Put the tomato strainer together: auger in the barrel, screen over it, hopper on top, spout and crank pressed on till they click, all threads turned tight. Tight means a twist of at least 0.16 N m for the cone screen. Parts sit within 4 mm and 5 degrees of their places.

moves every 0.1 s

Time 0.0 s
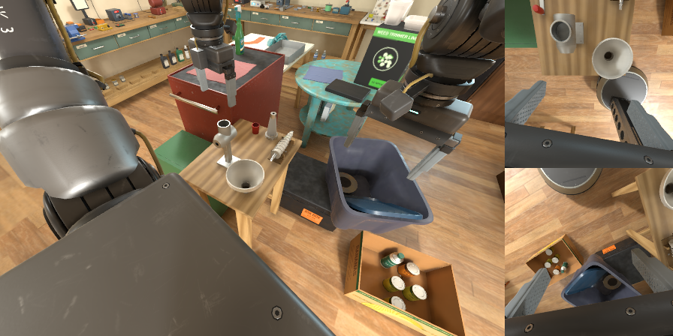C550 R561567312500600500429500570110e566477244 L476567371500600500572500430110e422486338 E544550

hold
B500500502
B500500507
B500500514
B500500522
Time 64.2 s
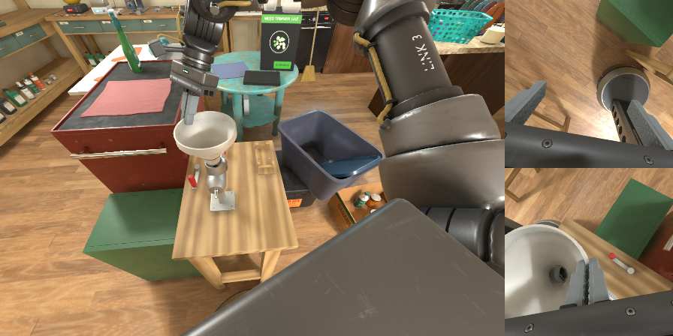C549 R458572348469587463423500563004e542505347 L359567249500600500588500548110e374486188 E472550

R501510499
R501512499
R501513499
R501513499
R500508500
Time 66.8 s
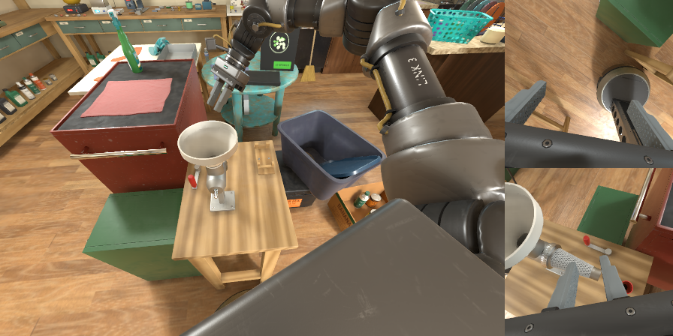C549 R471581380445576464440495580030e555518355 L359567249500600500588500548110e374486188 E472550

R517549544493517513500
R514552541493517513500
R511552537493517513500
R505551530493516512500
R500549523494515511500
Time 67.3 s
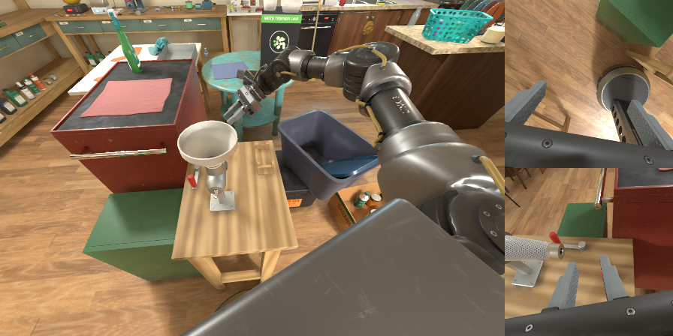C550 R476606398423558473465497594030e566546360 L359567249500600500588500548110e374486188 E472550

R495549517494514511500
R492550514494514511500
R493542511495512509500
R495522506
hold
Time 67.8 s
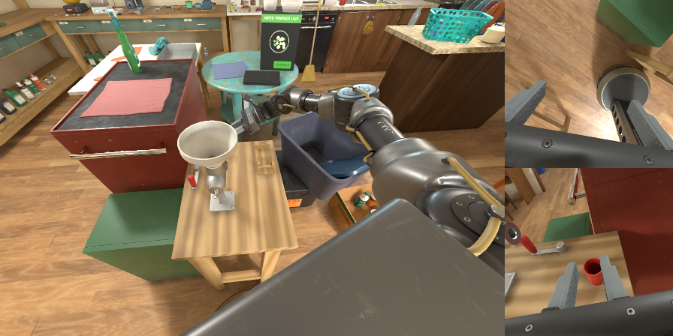C550 R474624403413546483481500598030e567568358 L359567249500600500588500548110e374486188 E472550

R498499498500501501500
hold
hold
R498509501500500500535
R496520500
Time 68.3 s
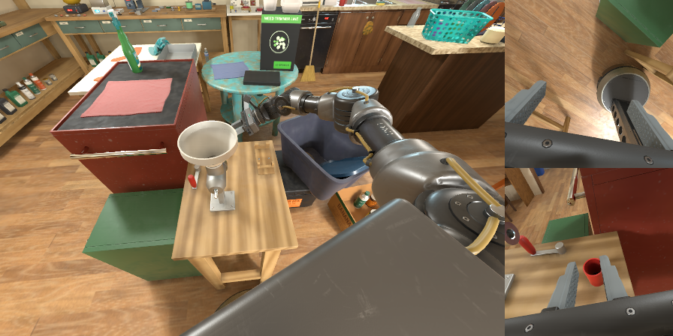C549 R473625403412545484482500598030e567569358 L359567249500600500588500548110e374486188 E472550

R493530498
R490532498
R486530498
R482526497
R479521496
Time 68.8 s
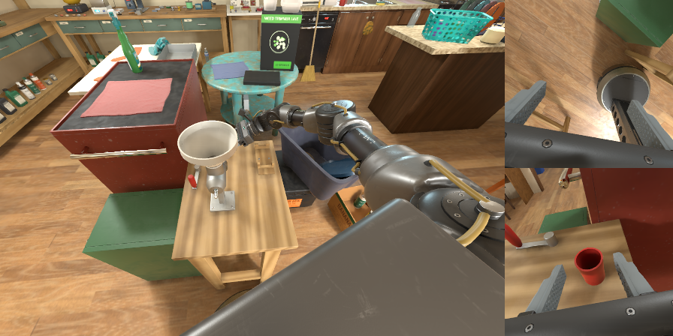C550 R467640402412545483482501598065e557578357 L359567249500600500588500548110e374486188 E472550

R478518496
R478516496
R480515496
R487510498
R495505499
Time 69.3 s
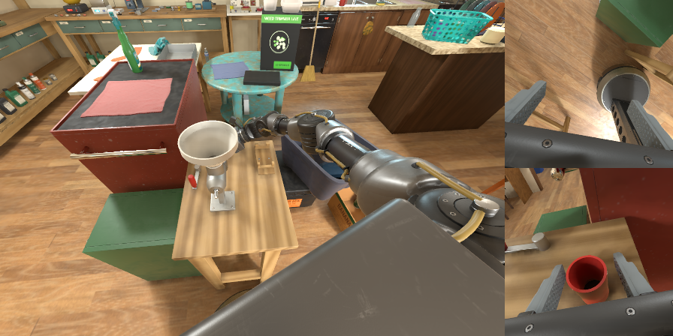C549 R458647401412545484482500598065e546584355 L359567249500600500588500548110e374486188 E472550

hold
hold
hold
hold
R500499500501500500460
R500499500501500500460
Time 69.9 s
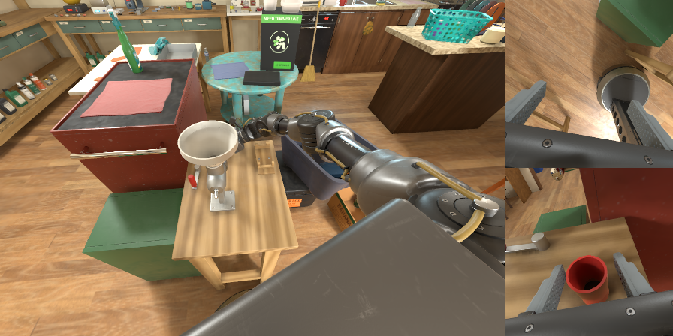C549 R458647401412545484482500598062e546584355 L359567249500600500588500548110e374486188 E472550

R500499500500500500460
R500500500500500500460
R500500500500500500460
hold
R500499500
R500491500
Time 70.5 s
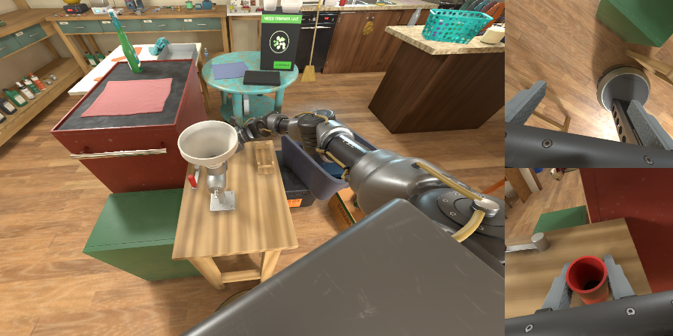C549 R458647401412545484482500598039e546584355 L359567249500600500588500548110e374486188 E472550

R500482500499500499500
R501473500495502498500
R502470499488503496500
R504470500477506492500
R504471500467508489500
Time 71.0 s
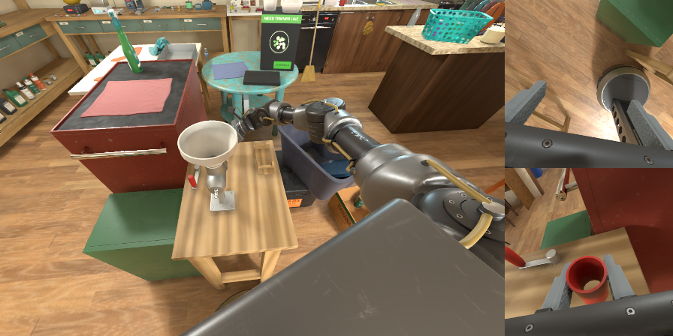C549 R459635401414547481487516598039e550575358 L359567249500600500588500548110e374486188 E472550

R504473499462509486500
R503475498460510486500
R503476496460510486500
R503478493459510486500
R502479490460510486500
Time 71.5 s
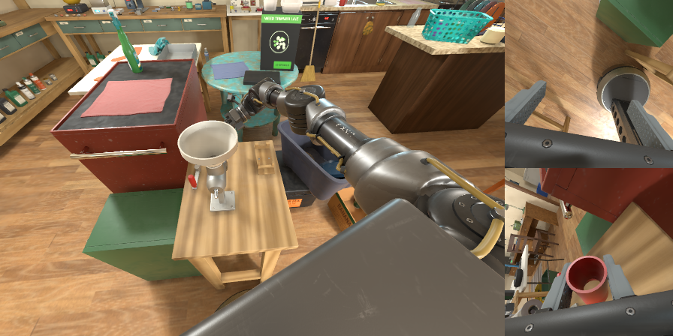C549 R461624400420548465509569572039e533568357 L359567249500600500588500548110e374486188 E472550

R501482486460510486500
R502484484460510486500
R502485482462509487500e492502497
R502489481473507491500e497497499
R501493480484504494500e502492502
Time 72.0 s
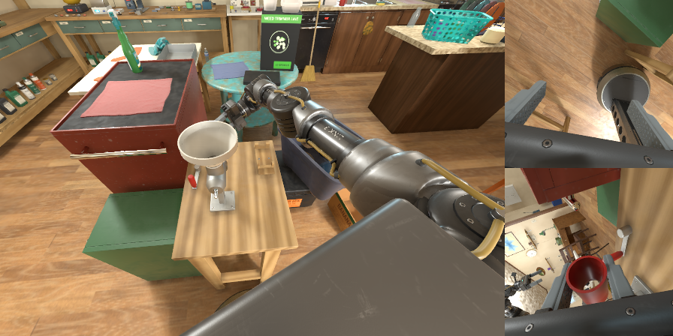C550 R461615392422536449537592509039e526568355 L359567249500600500588500548110e374486188 E472550

R501497486
R501499493498499499500
hold
hold
hold
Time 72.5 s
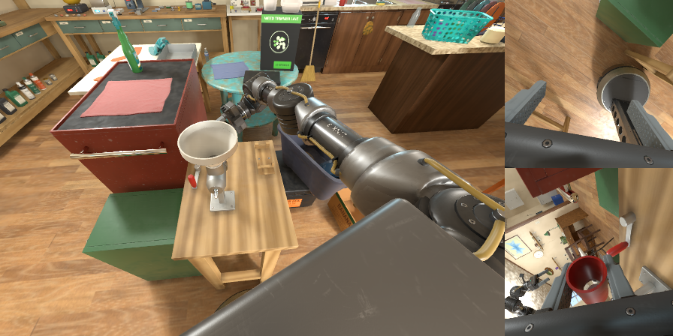C550 R462614388423535447539592503039e527567355 L359567249500600500588500548110e374486188 E472550

hold
R501500499
R501500497501500501500
R502500495
R501499493500500501500
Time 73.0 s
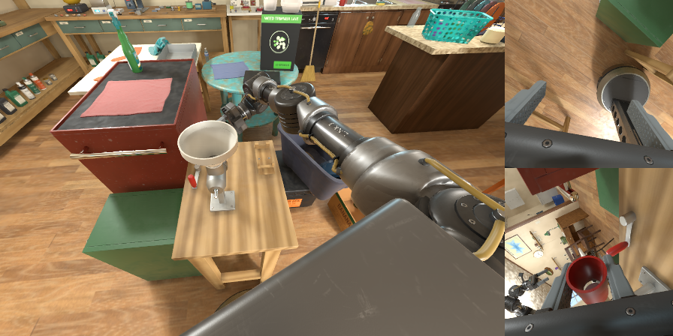C549 R462615388422535448539592504039e528566356 L359567249500600500588500548110e374486188 E472550

R501500492
R501500491
R501500491
R501499494
hold
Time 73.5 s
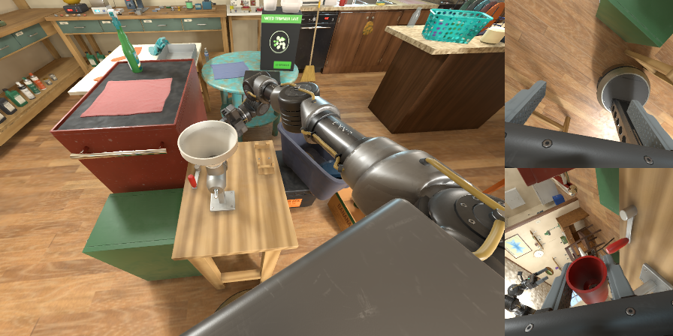C549 R462615384422535448538592504039e530566356 L359567249500600500588500548110e374486188 E472550

hold
hold
R500500496
R500500492e504501501
R501501489e507503501
R501500489e507503502
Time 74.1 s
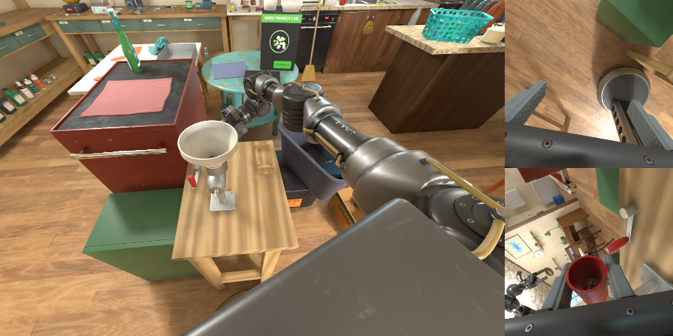C550 R463614381422535448538592504039e532566356 L359567249500600500588500548110e374486187 E472550

R501500488e504504500
hold
hold
hold
hold
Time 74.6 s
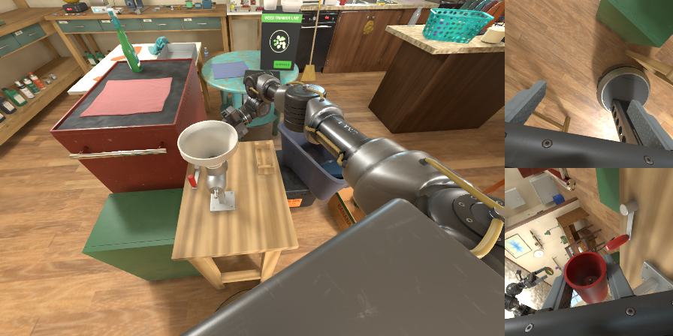C550 R463614380422534448538592504038e533566356 L359567249500600500588500548110e374486187 E472550

R499501500
R499501504
hold
hold
hold
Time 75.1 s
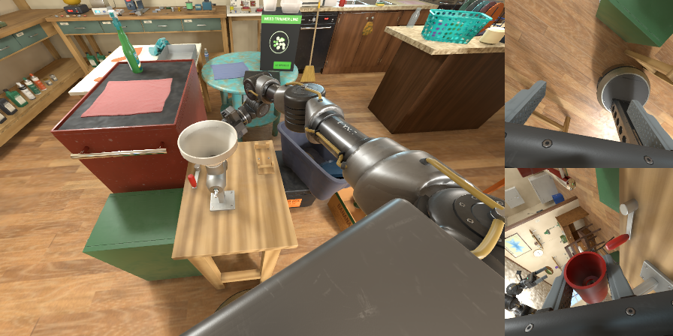C549 R462614381422534447538592504038e533566358 L359567249500600500588500548110e374486189 E472550

hold
hold
R500501504500500500523
hold
hold
hold
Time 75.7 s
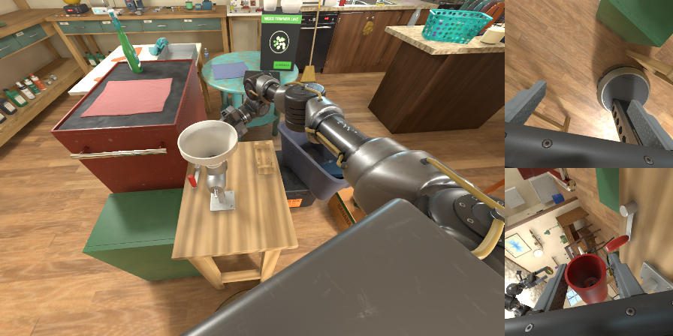C549 R463615382422534447538592504060e533566357 L359567249500600500588500548110e374486188 E472550

hold
R500498499
hold
hold
hold
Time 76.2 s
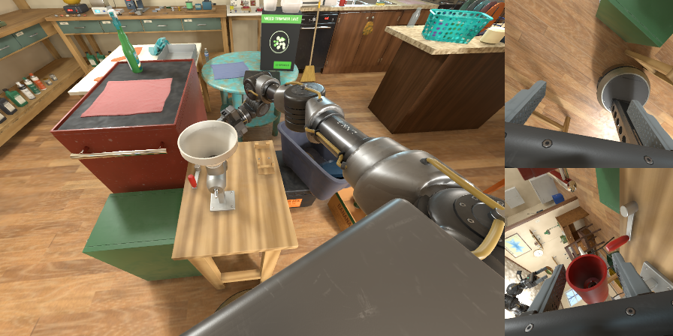C549 R462614382422534447538592504061e533566357 L359567249500600500588500548110e374486188 E472550

hold
R501500499
R501499497e506501501
R508497502e515498503
R520492511
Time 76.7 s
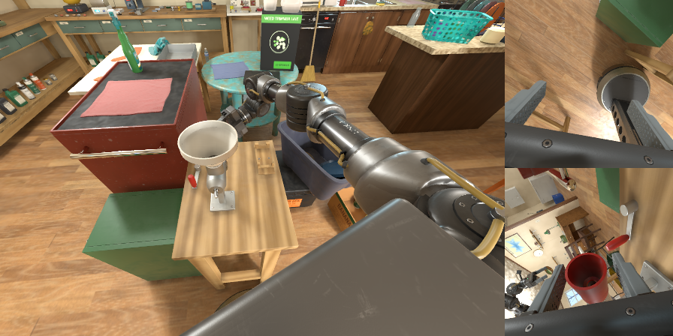C549 R463614382422534447538592504061e535566358 L359567249500600500588500548110e374486188 E472550

R531487520
R536484523
R537483525
R538482526
R529486519
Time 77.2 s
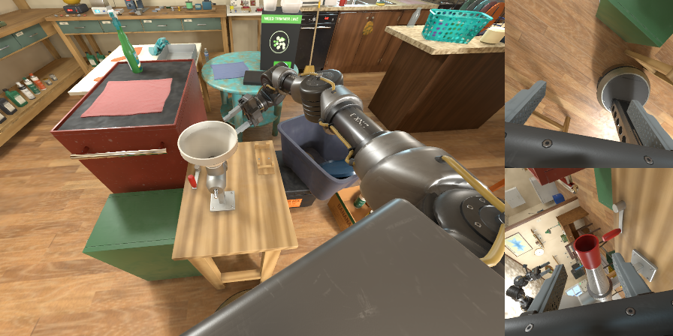C549 R480607393422534447538592504061e544560360 L359567249500600500588500548110e374487188 E472550

R517493511
hold
R500500500
hold
hold
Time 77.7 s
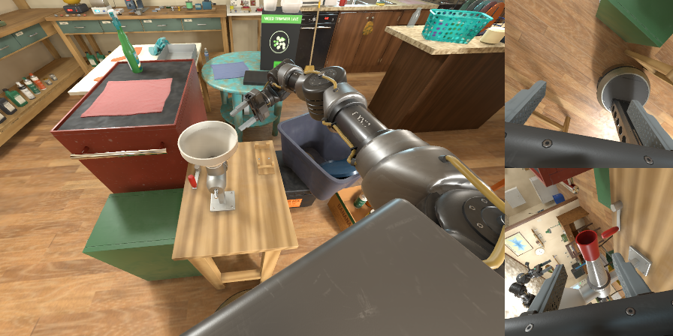C549 R484605395422534447538592504061e546559360 L359567249500600500588500548110e374486188 E472550

L500501498499499500500
L500504493498497499500
L501508485496493499500
L501513476494490498500
L499513475496490497500e498506488
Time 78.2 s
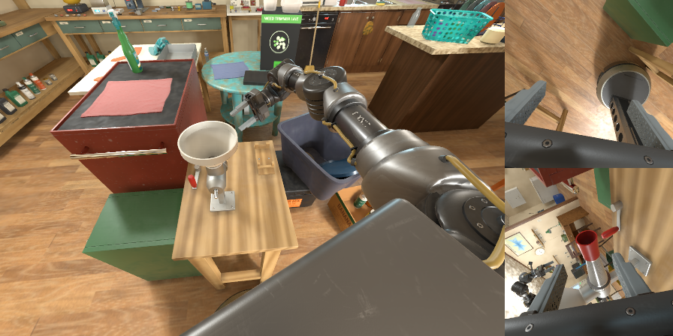C550 R484605395422534447538592504061e546559360 L359571242502600494583502556110e373488187 E472550

Re497500500 L494511480502494496500e497511480
L491508487507498496500e495516472
L489510489510501495500e492522468
L488513490512502494500e491527466
L488517492513502494500e490533465
